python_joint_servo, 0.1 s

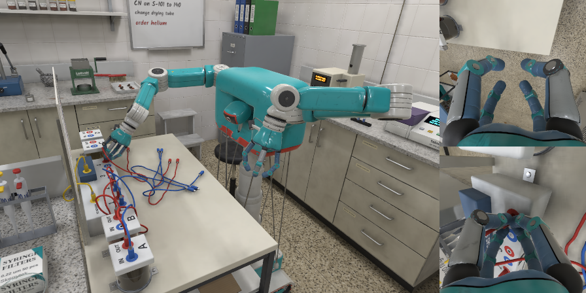R joints 84 35 -87 79 53 -58 -64, 645 -118 87, 63 3 -77, -61 64 -47, 3, tips 0 -11 119, 2 0 121, 0 6 122, -16 0 122. L joints 87 120 -75 134 -77 74 -101, 323 441 244, 31 1 -95, -67 -70 -22, 34, tips 0 24 123, 23 0 123, 0 -24 123, -23 0 123. Torso joints 504. Base. Camera 760 979 649, -45 -78 -44, -87 49 4
right.servo_j([1.469, 0.609, -1.526, 1.376, 0.928, -1.004, -1.120])
right.gripper.move(0.003)
right.move_thumb(0.000, -0.011, 0.119)
right.move_index(0.002, 0.000, 0.121)
right.move_middle(0.000, 0.006, 0.122)
right.move_ring(-0.016, 0.000, 0.122)
left.servo_j([1.515, 2.097, -1.303, 2.331, -1.342, 1.293, -1.769])
left.gripper.move(0.034)
left.move_thumb(0.000, 0.024, 0.123)
left.move_index(0.023, 0.000, 0.123)
left.move_middle(0.000, -0.024, 0.123)
left.move_ring(-0.023, 0.000, 0.123)
torso.move(0.504)
base.move(0.000, 0.000, 0.000)

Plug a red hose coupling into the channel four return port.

right.servo_j([1.469, 0.601, -1.535, 1.382, 0.900, -1.012, -1.101])
right.gripper.move(0.000)
right.move_thumb(0.000, 0.017, 0.095)
right.move_index(-0.036, 0.000, 0.070)
right.move_middle(0.000, -0.035, 0.070)
right.move_ring(0.026, 0.000, 0.078)
left.servo_j([1.516, 2.095, -1.302, 2.327, -1.340, 1.294, -1.770])
left.move_ring(-0.024, 0.000, 0.123)
